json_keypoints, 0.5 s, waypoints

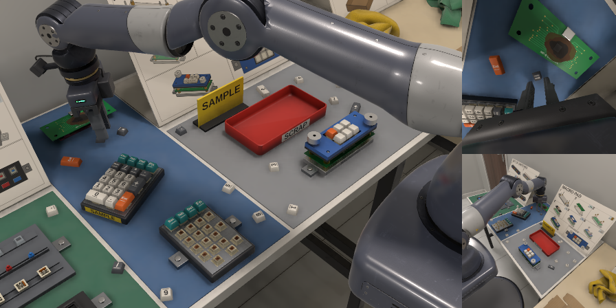R 707 152 830, -9 -9 -99, 69 -72 0, 22. Base. Camera -10 604 1477, 49 -57 -66, -76 -65 0
{"arm": {"points": [718.2, 163.5, 949.0, 692.6, 167.6, 829.9, 721.6, 137.2, 830.1]}, "base": [0.0, 0.0, 0.000]}

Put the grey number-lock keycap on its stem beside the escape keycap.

{"arm": {"points": [717.7, 163.1, 939.1, 694.4, 165.2, 820.0, 719.2, 139.2, 820.1]}}
